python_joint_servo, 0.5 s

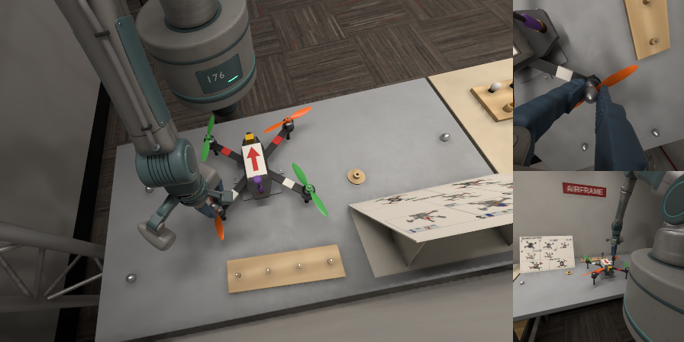R joints 21 52 102 0 25 126, 544 -200 113, 2 -1 -100, 53 -85 1, 22. Torso joints 338. Base. Camera 790 -118 684, -45 10 -89, 45 89 -12
arm.servo_j([0.374, 0.906, 1.785, 0.004, 0.428, 2.202])
arm.gripper.move(0.022)
torso.move(0.338)
base.move(0.000, 0.000, 0.000)

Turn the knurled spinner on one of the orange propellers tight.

arm.servo_j([0.381, 0.905, 1.790, 0.009, 0.434, 2.419])
arm.gripper.move(0.000)
